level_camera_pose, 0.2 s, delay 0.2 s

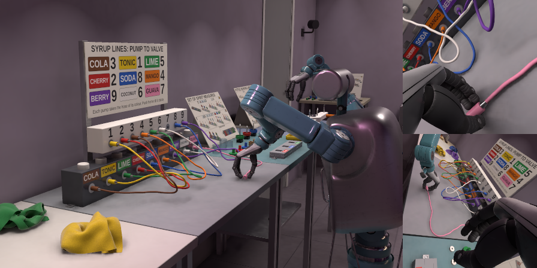R 451 232 2237, -15 98 -12, -87 -19 -46, 25, tips 15 27 124, 24 67 126, 7 67 125. L 179 504 1830, -4 99 -11, 98 2 -20, 20, tips 16 -29 124, 24 -64 126, 6 -64 125. Base. Camera 520, 0 18 98, 100 0 0
R613558809485598488413481454025t500500500i500500500m500500500 L545626708496599489598502480020t500500500i500500500m500500500 B500500500

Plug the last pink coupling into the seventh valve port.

L545626707496599489598502480000t499497500i500507500m500508500
